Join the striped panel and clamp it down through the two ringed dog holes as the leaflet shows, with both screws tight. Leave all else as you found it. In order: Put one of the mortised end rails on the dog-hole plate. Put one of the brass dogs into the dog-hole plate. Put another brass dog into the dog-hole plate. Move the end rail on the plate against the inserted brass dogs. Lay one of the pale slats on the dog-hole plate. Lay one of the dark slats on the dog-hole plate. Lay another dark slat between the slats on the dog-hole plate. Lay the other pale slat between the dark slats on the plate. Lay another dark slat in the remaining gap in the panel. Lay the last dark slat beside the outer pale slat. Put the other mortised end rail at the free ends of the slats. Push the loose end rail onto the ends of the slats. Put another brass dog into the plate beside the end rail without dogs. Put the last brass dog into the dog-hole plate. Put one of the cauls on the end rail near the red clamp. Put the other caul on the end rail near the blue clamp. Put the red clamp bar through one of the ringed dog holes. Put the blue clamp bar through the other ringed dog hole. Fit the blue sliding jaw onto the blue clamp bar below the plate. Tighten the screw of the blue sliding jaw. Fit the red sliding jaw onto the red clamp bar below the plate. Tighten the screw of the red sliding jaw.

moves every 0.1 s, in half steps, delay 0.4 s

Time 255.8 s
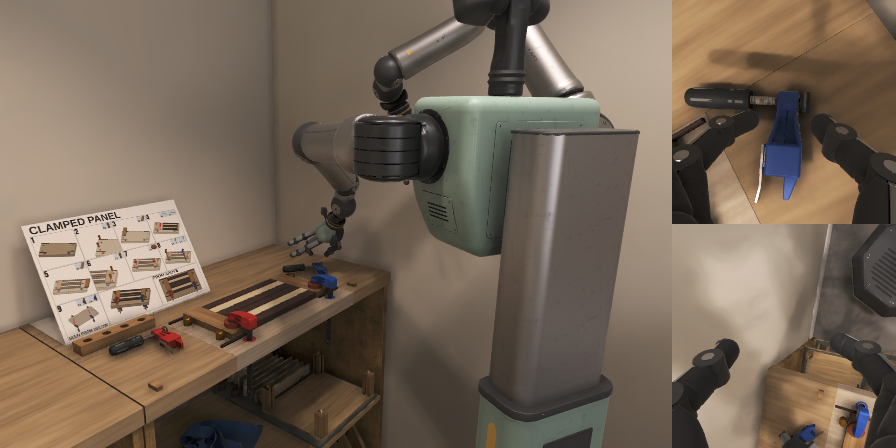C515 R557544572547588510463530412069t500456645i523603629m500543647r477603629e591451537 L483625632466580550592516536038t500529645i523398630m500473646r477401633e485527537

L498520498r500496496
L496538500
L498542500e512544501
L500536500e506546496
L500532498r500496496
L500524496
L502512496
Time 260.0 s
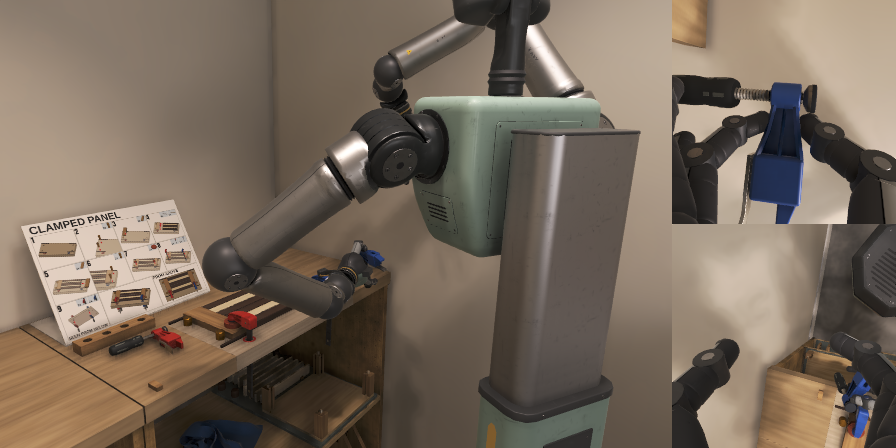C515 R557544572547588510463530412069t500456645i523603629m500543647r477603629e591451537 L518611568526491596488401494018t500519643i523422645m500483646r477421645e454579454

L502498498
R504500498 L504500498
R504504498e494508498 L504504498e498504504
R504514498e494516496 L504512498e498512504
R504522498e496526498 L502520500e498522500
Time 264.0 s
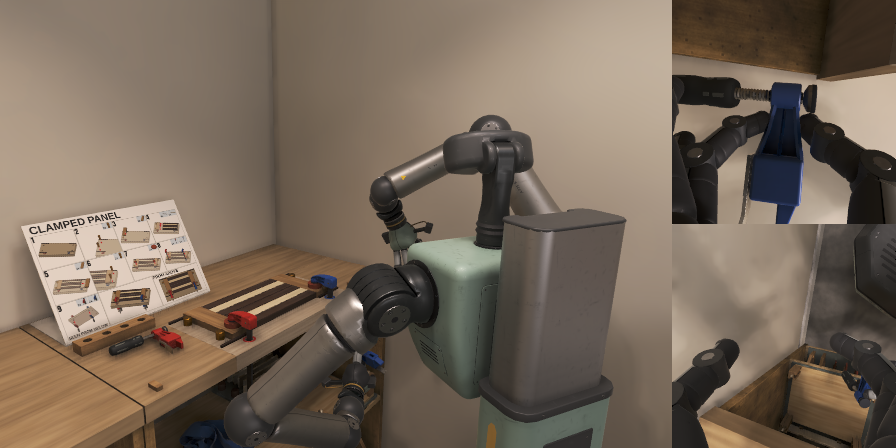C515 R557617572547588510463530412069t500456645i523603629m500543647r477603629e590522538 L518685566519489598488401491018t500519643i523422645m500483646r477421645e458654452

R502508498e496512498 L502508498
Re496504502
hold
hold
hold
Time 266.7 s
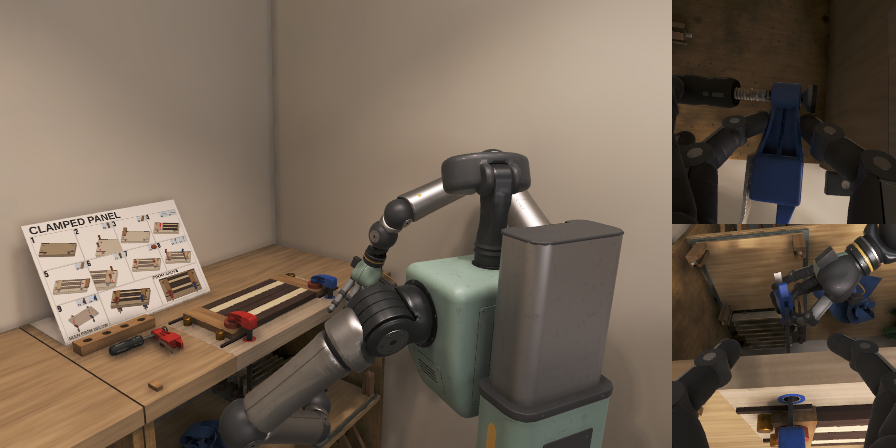C515 R513640565471594520441499419065t500458645i523603629m500540647r477602630e602544563 L485691583498490600491401490018t500519643i523422645m500483646r477421645e454660457

R462488526t500512500m500488500e472508494 L502484498
R466496524t500506500m500499500e472514498 L502488498
R470498522t500508498i500498502m500489497r500500499e472514498 L504490500498500502500
R475498518t500516494i500494505m500476490r500498502e476510496 L504488502494500504500
R487498509t500524489m500464481r500495504 L502486498483500511500
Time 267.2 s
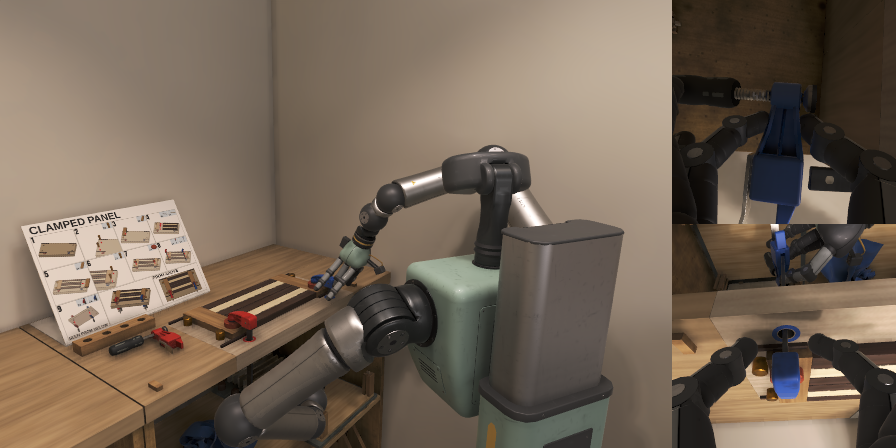C515 R501628573466591524441500419031t500474645i523603629m500523647r477601631e598542559 L485688583502490599491401490018t500519643i523422645m500483646r477421645e452657456

Rt500525488i500494505m500465480r500494505 L500486494473500516500
R500498502i500494505m500465480r500494505 L498484494473500516500
Ri500493505r500494505 L498482496477500514500
Ri500493505 L500480496485500511500
Rt500524489i500493504 L500480496491500507500
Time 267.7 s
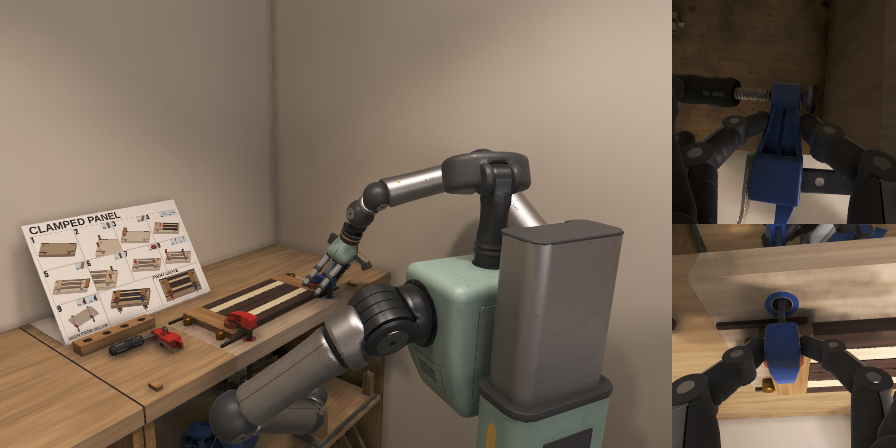C515 R495628577466591524441499419018t500480644i523598633m500516645r477597634e593544558 L486685583503499600497400499018t500519643i523422645m500483646r477421645e447651454

Ri500493504r500499501 L500478498
Ri500494504 L500480500498500502500
Ri500494503 L500486500
L500494500
hold
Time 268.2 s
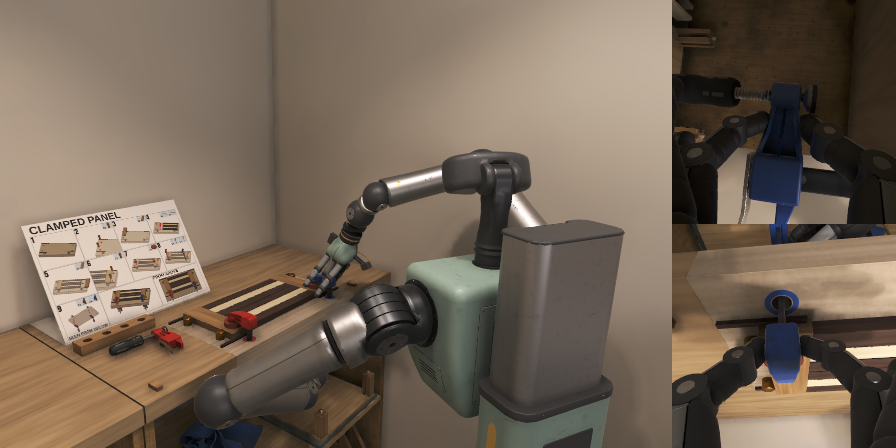C515 R495628577466591524441499419018t500480644i523588640m500516645r477588640e593544558 L485681582501515599508401515018t500519643i523422645m500483646r477421645e443644453

Ri500497501
L500496500
R502500500 L502488500502500500500
R502504500 L502480500
L502478500
L502478498
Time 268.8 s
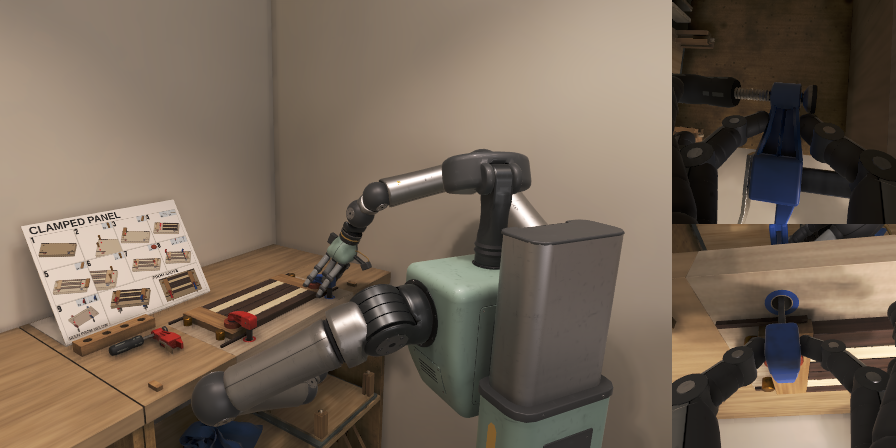C515 R495628577466591524441499419018t500480644i523580644m500516645r477589640e593544558 L485679582501516599508402516017t500519643i523422645m500483646r477421645e443643453

L502480498
L502482500
Lt500479491i500501500m500537479r500501500
hold
hold
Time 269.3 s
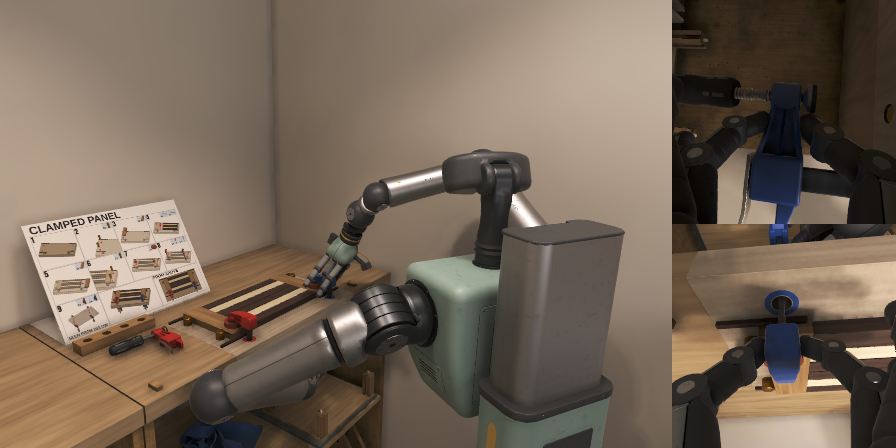C515 R495628577466591524441499419018t500480644i523579645m500516645r477589640e593544558 L485676582501515599508402515018t500518643i523422645m500483646r477421645e442641452

L502502500
L502504500
hold
hold
L502504500t500488496m500520492
L502504502t500499500m500501500
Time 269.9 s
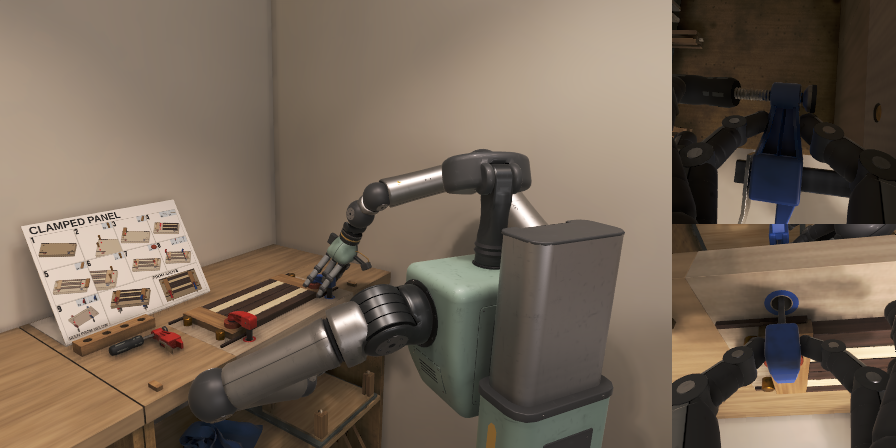C515 R495628577466591524441499419018t500480644i523579645m500516645r477589640e593544558 L485673582501515599508401515018t500519644i523423645m500483646r477422645e442641452

Lt500501500m500499500
L502504500
Lt500500499m500499499
Lm500499500
Lt500503499i500498499m500495500r500498499
L502500494t500507500i500488494m500492500r500488494
L502496472500502498500t500509501i500483491m500492501r500483491
L499494450499504488500t500508501i500484490r500484490
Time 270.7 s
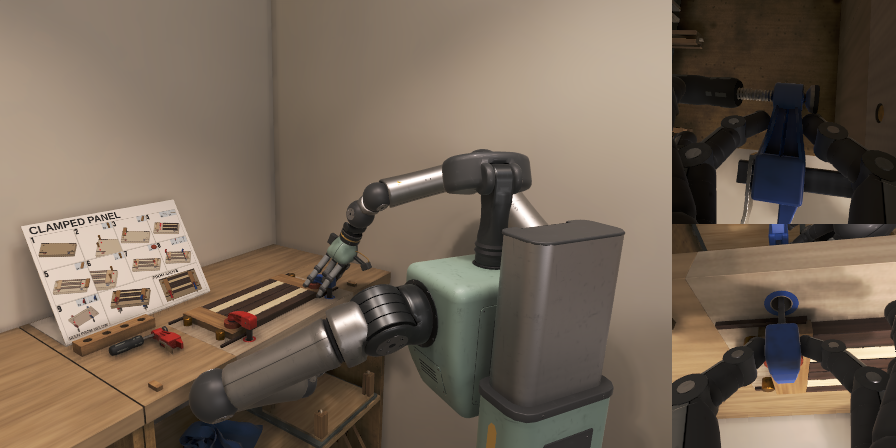C515 R495628577466591524441499419018t500480644i523579645m500516645r477589640e593544558 L485674582501515599508401515023t500522644i523423645m500482646r477422645e442641452

L497508454497510462500t500503501i500487491r500488492e486456463
L498528470496518436500t500499500i500491493r500495496
L497538478495524423500t500498500i500494495
L497540482493524421500r500496497
L491542491493524419500i500499499r500496496
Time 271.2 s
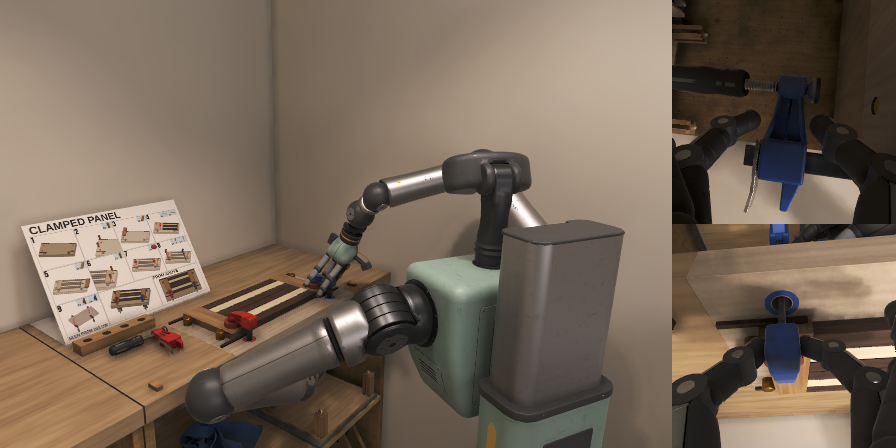C515 R495628577466591524441499419018t500480644i523579645m500516645r477589640e593544558 L485674576503516599504401515039t500530645i523407637m500474647r477406636e441637447

L486544505493524419500i500497497r500496496
L479546517493524419500
L474548524493524419500
L474548528493524419500
L476546530493522423500
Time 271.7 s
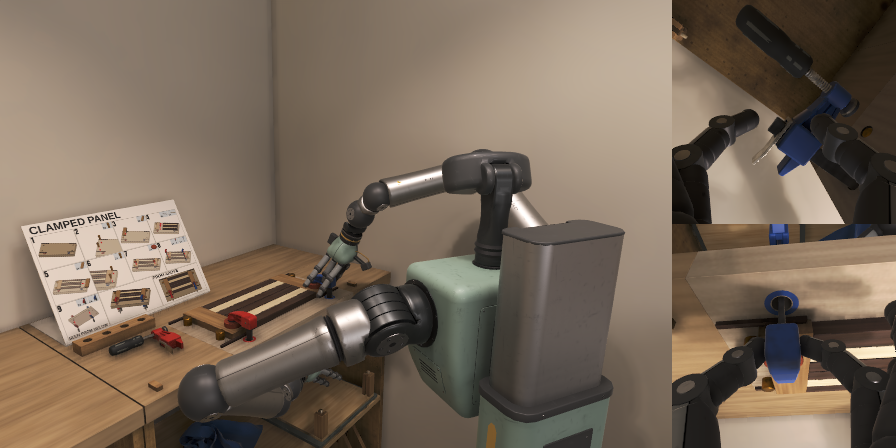C515 R495628577466591524441499419018t500480644i523579645m500516645r477589640e593544558 L484684570532508594444421526039t500530645i523400632m500473647r477401633e440634444

L490534533494516439500
L503518538495512456500
L513502539497506478500
L516492533
L511492519
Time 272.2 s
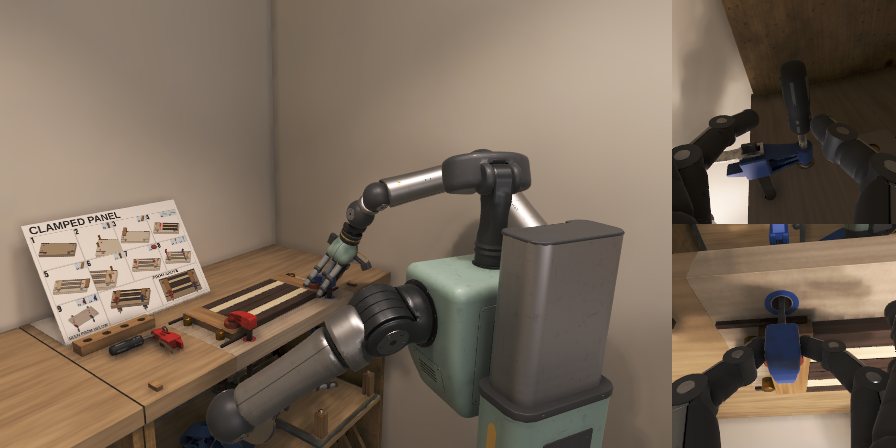C515 R495628577466591524441499419018t500480644i523579645m500516645r477589640e593544558 L478697578549479585413487547039t500530645i523400631m500473647r477402633e454660458

hold
L502498500500500500500
hold
Lt500499500i500498498m500502500
L504496500t500495500m500506500
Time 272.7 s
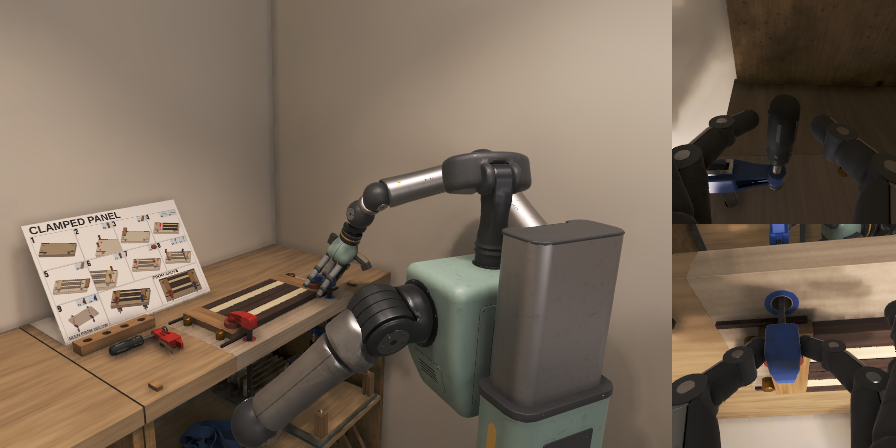C515 R495628577466591524441499419018t500480644i523579645m500516645r477589640e593544558 L480698586549473583414500551039t500530645i523400631m500473647r477402633e458664464

L506496502t500492500m500509500
L504496502t500489500m500511500
Lt500490500i500497497m500506500
Lt500495500m500505499
Lt500497499m500508497
Lt500488495i500499499m500522490r500499499
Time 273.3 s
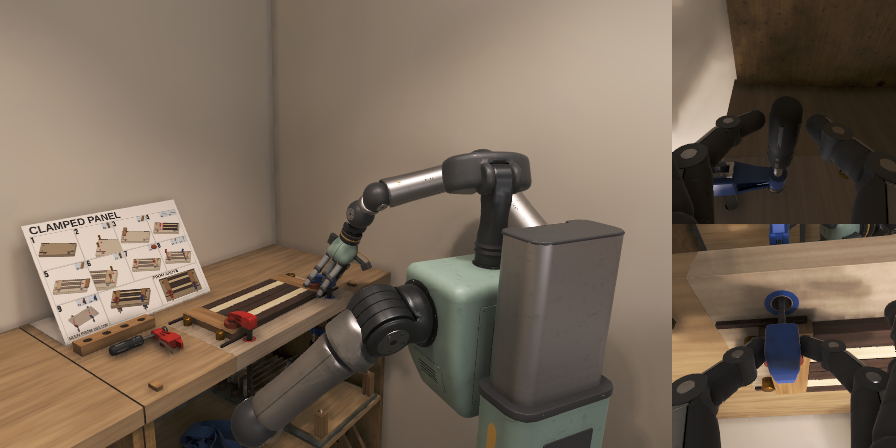C515 R495628577466591524441499419018t500480644i523579645m500516645r477589640e593544558 L481697586549473583414500551024t500523645i523401632m500481647r477402633e458664464

Lt500480490i500502502m500533482r500502501
Lt500479490i500505504m500533482r500505504
L502496498502500498500i500506505r500505504
L504484494508508495500t500479491i500506504m500533482r500503502
L508468495515516489500t500479490i500505503m500534481r500502501
L506454498521524483500i500503502r500502501
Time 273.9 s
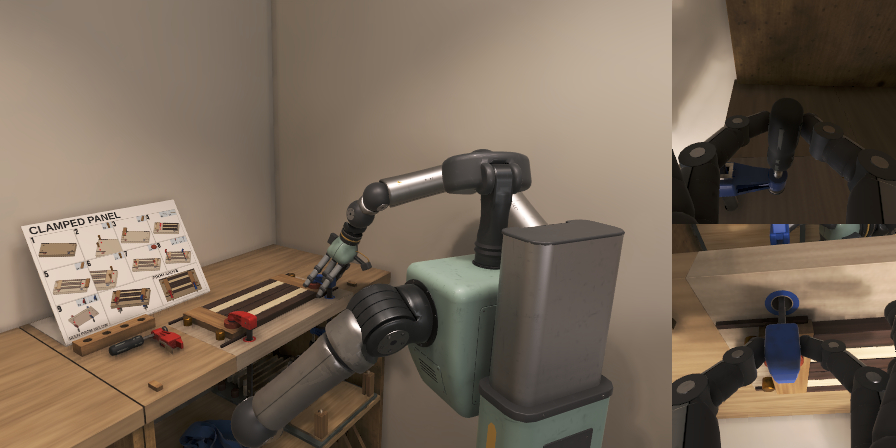C515 R495628577466591524441499419018t500480644i523579645m500516645r477589640e593544558 L481697586549473583414500551016t500518644i523403634m500485646r477405636e458664464

L506452500525530480500r500504502
R502504502 L504454500525530482500r500505503
L506458498521524485500t500480491r500505503
L506464496513514491500m500536479r500505503
L508470495506508494500
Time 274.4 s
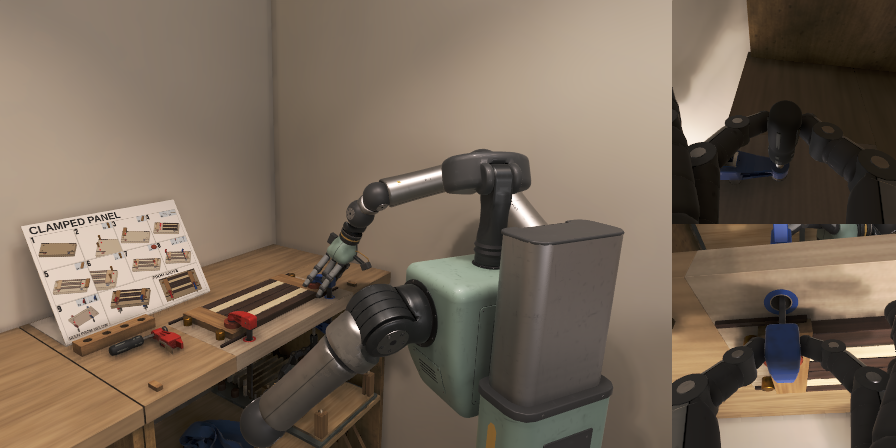C515 R495628577465591524441499419018t500480644i523579645m500516645r477589640e593544558 L482690585556458571422502562015t500517644i523414642m500485646r477411640e462667468

Lm500533481
L506486496
hold
Lt500480492m500531482
L504486498502496500500
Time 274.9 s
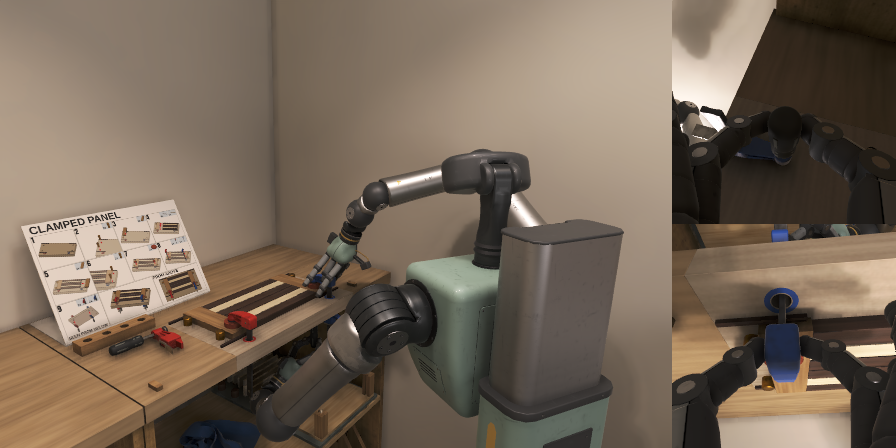C515 R494628578465591524441499419018t500480644i523579645m500516645r477589640e593544558 L482682585561445557432501573014t500518643i523414642m500486646r477418644e469671477

L504494494502466502500
L503500492502432502500
L503500490502418502500
L505498492500414502500e534528444
L506498494500414500500
L506498494502414500500m500529484
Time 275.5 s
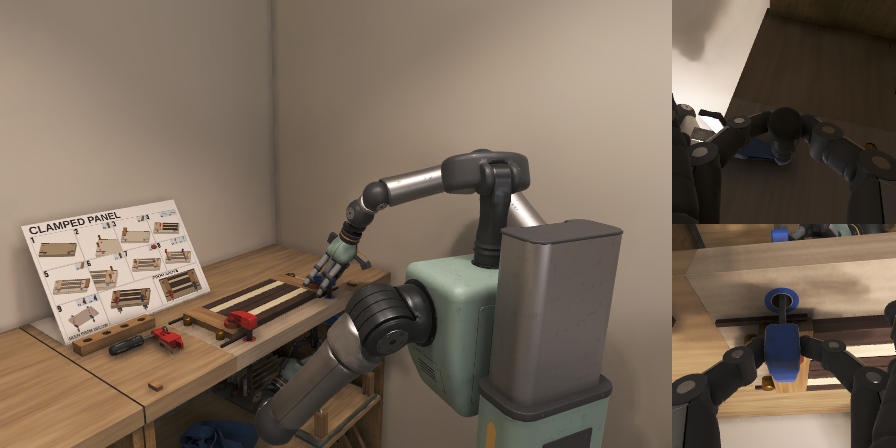C515 R495628578465591524441499419018t500480644i523579645m500516645r477589640e593544558 L482683585550445567420501560014t500519644i523413642m500487646r477418644e469673468

L508498497502414500500
L508498499500412500500
L506498500500412500500
L506500500500418500500t500481492m500528485
L506500498500448498500
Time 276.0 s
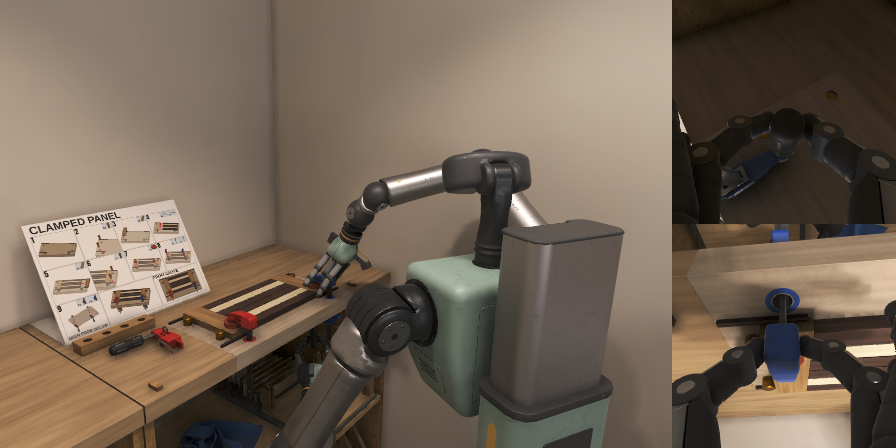C515 R495628578465591524441499419018t500480644i523579645m500516645r477589640e593544558 L482683585489444582401499486014t500519644i523413642m500487646r477418644e487684461

Lm500527486
hold
Lm500526487
Lt500486495i500499499m500520491
L506500494t500495499i500499500m500507498
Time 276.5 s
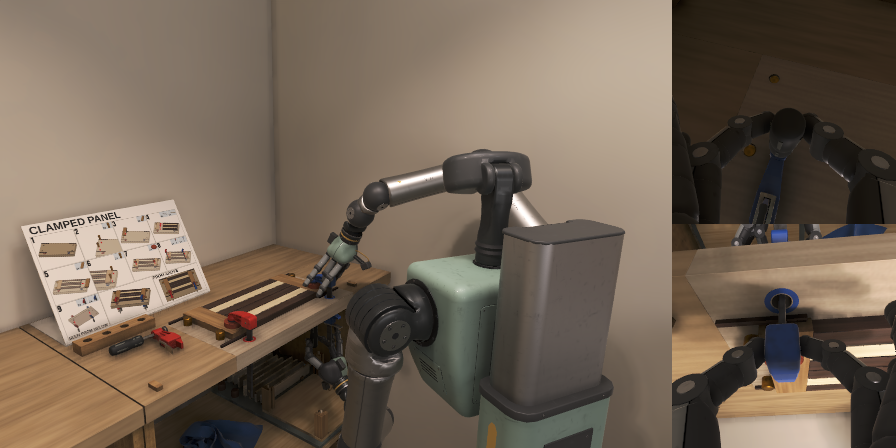C515 R495628578465591524441499419018t500480644i523579645m500516645r477589640e593544558 L482683585443444560428499431014t500519644i523413641m500487646r477418644e515688477

L511502493t500501500m500500501
Li500499499m500500499
Lt500500499m500500499
L504500496m500500499
Ri500499501m500466482 L502500498498504500500t500501499m500499499
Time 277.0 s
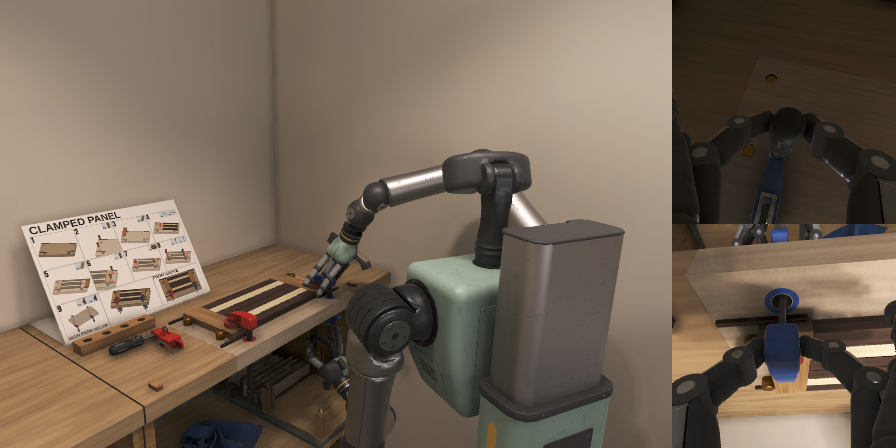C515 R495628578465591524441499419018t500480644i523579645m500516645r477589640e593544558 L483683585442444560428499430017t500521645i523414642m500485647r477418644e515688477

L496500496500534500500t500506499i500494497m500492499r500493496e442504442
L492498493500568500500t500508500i500489493m500490500r500488493
L491498491500582500500i500488491m500493500r500488492
L490500493500586500500t500502500i500490492r500491493
L492500497498586502500t500499500i500493494r500492494
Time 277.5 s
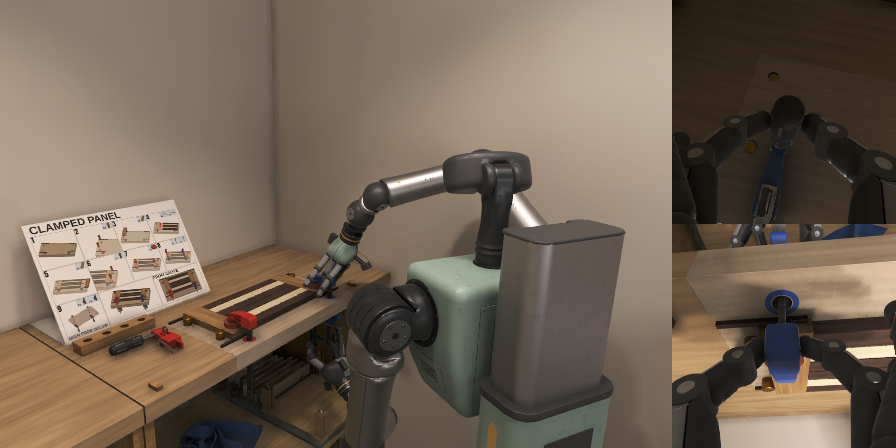C515 R495628578465591524441499419018t500480644i523578645m500516645r477589640e593544558 L484683585449444566421500438024t500523644i523413641m500482646r477417643e510689471

L490500499498586502500r500492493
L490500501500586500500
L490500503500586502500
L490498505500586502500i500499499m500500501r500496496
L490498505498578500500r500496496
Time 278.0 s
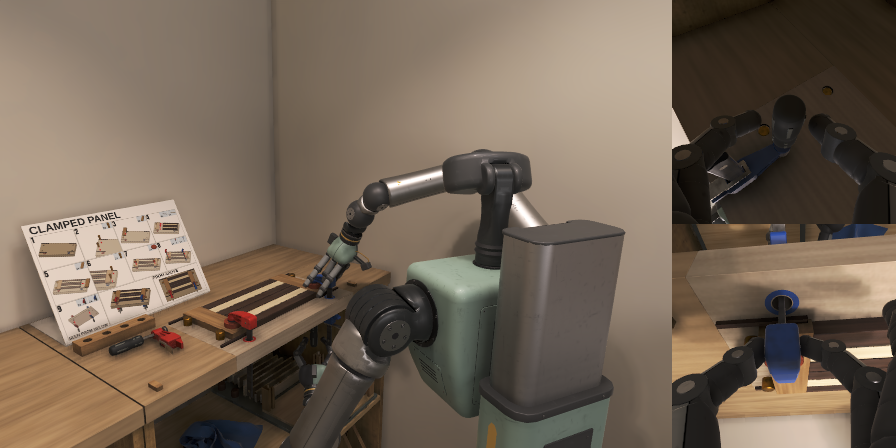C515 R495628577466591524441499419018t500480644i523578646m500516645r477589640e593544558 L482683584510444583401500512035t500528645i523399630m500475646r477400632e477679458

L494496504500548500500
hold
L504498498500502502500
Lr500496496
hold
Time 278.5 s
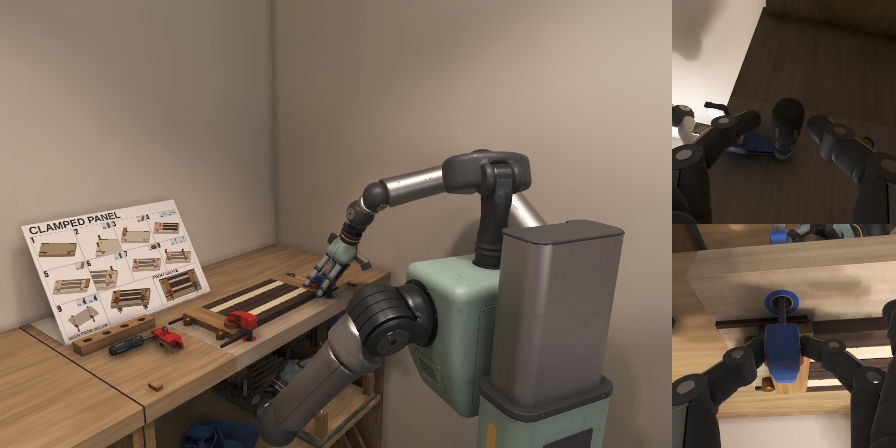C515 R495628578466591524441499419018t500480644i523578646m500516645r477589640e593544558 L481683585559444558430501572035t500527645i523398629m500475647r477402633e469672475

hold
Lr500494494
L500498500
L500498502
Lr500496496
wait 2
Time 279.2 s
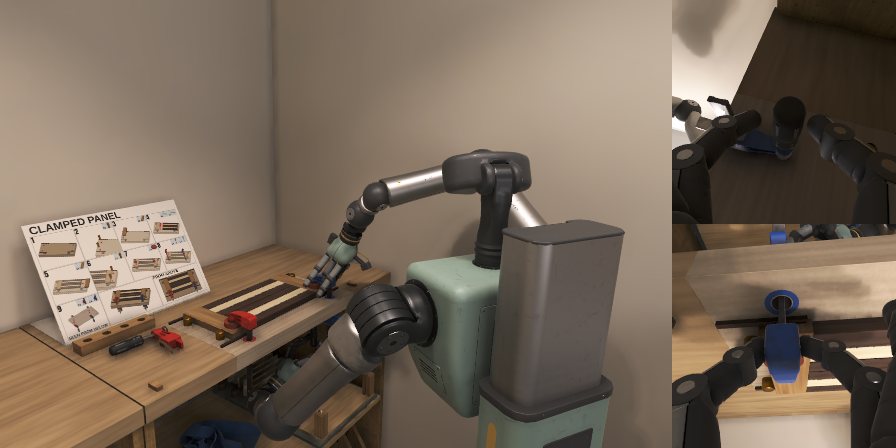C515 R495628577466591524441499419018t500480644i523578646m500516645r477589640e593544558 L481683584561445556432500574034t500527645i523398629m500475647r477402633e469671478

L506498504t500497501m500504500
L509496509t500494501m500508500
L508496507t500491500m500506499r500496496
Lt500494500m500506500
Lt500494500m500505500
Lt500498499m500503499
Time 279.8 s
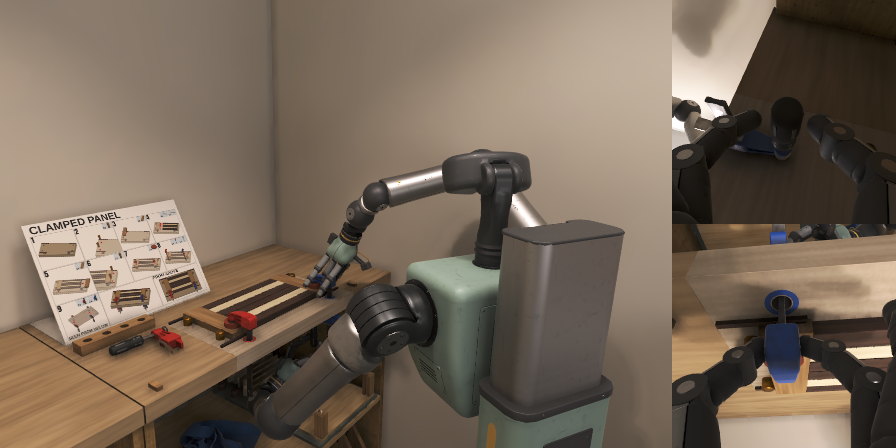C515 R495628577466591524441499419018t500480644i523578646m500516645r477589640e593544558 L481683585561445556432500574033t500527645i523398629m500476647r477402633e469671479

Lt500490496i500503503m500513494r500498498
L502498498500494500500t500483492i500506505m500524488r500501501
L504500496500464500500t500481491i500506505m500527486r500504503
L506500494500434500500t500478490i500506505m500530484r500505504
L509500491500418500500t500477489i500506505m500533481r500505504
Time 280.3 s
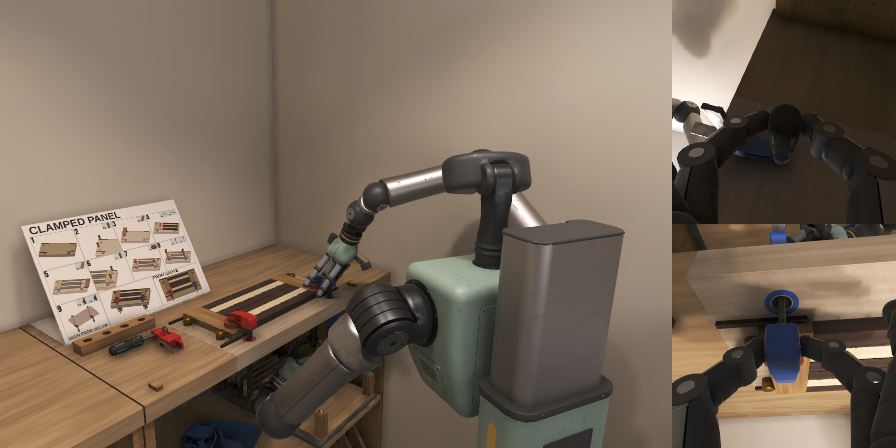C515 R495628577466591524441499419018t500480644i523578646m500516645r477589640e593544558 L482683586561445556432500574019t500520645i523398629m500483647r477402633e469671479

L509500493500414500500t500476488i500507505m500533481r500505504
L511500493500414500500i500507505
L510500495500414500500i500506504m500532482
L512500495500416500500i500506504
L512500495500414498500
